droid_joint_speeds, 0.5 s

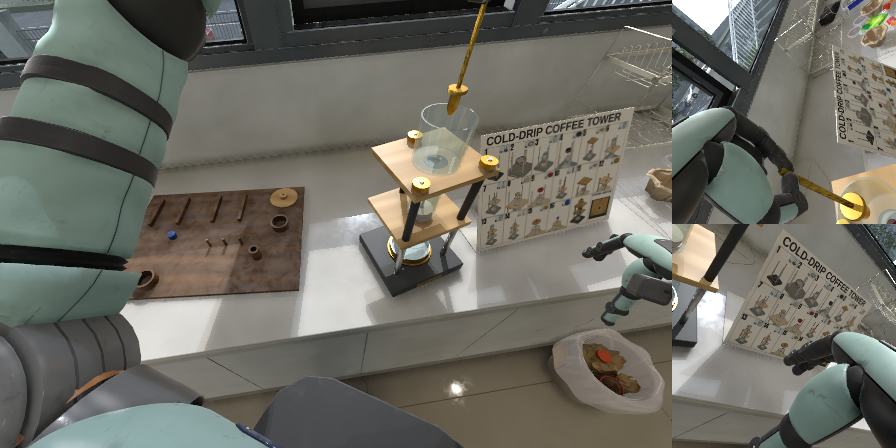R joints 64 84 -44 143 95 -99 107, 398 -227 1053, 0 0 -100, 100 0 0, 81, tips 13 -10 103, 18 89 104, 3 90 105. L joints 117 42 -59 75 115 -104 74, 549 19 1308, 6 -3 -100, -94 34 -7, 0, tips 15 -30 90, 16 -44 92, 6 -38 52. Torso joints 261. Base. Head 22 45. Camera 123 29 1384, 58 27 -77, 37 -93 -4

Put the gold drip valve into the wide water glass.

[0.00, 0.00, 0.00, 0.00, 0.00, 0.00, 0.00, 0.00, 0.000, 0.000, 0.000, 0.000, 0.000, 0.000, 0.000, 0.000, 0.000, -0.24, 0.08, -0.05, 0.38, -0.24, 0.19, 0.14, 1.00, 0.000, 0.000, 0.000, 0.000, 0.000, 0.000, 0.000, 0.000, 0.000, 0.000, 0.000, 0.000, 0.000, 0.00, 0.00]
